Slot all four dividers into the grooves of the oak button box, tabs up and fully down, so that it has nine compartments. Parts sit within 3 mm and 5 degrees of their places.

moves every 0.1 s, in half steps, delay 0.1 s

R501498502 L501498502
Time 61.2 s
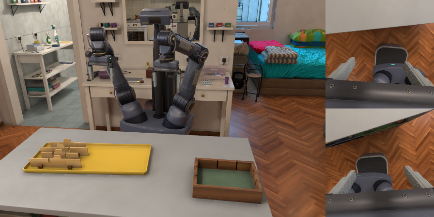C523 R421602589500600500405500532110e413577659 L505605565500600500405500532110e550575623

B500501497
B502503489
B504506479
B505509469
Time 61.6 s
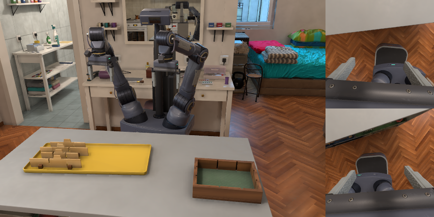C523 R420602589500600500406500534110e413577659 L503605564500600500406500534110e549575622

L501500502 B507511458
B509514449
B511516442
R501500502 B512518435
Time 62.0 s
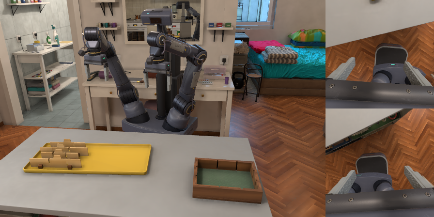C523 R413602594500600500411500546110e415577664 L492606559500600500411500547110e546575610

B513519429
B513520424
B514521422
B515521421
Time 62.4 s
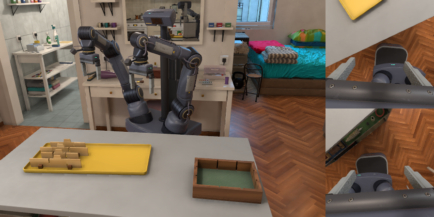C523 R403602605500600500424500565110e420577672 L472606553500600500424500565110e536575592

B515521422
B514520424
B513520425
B512519431
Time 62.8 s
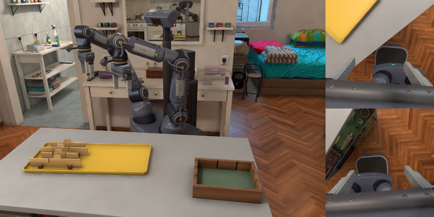C523 R395602617500600500439500579110e428577680 L452606551500600500439500579110e521575574

B512518435
B511516442
B509513450
B507511459
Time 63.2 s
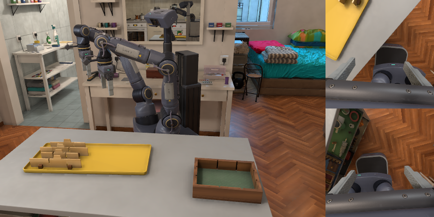C523 R391603630500600500457500590110e435577684 L432606553500600500457500590110e506575563

B505508470
B503505481
B501502491
hold
